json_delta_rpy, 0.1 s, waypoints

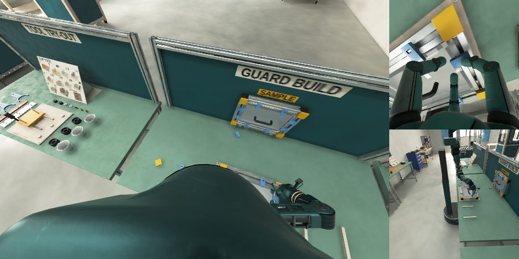R 245 -385 76, 0 -1 -100, -91 -41 0, 36, tips 0 -27 152, 22 12 151, -23 13 152. Base. Camera 95 16 842, 52 12 -85, 22 -97 0

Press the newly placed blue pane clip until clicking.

{"arm": {"position": {"x": 0.1, "y": 2.1, "z": -5.4}, "rotation": {"roll": 0.8, "pitch": -0.3, "yaw": -0.4}, "grip": 0.25, "thumb": {"thumb_x": 0.0, "thumb_y": -0.1, "thumb_z": 0.0}, "index": {"index_x": 1.7, "index_y": 1.0, "index_z": 1.8}, "middle": {"middle_x": -0.2, "middle_y": -0.2, "middle_z": -0.1}}}
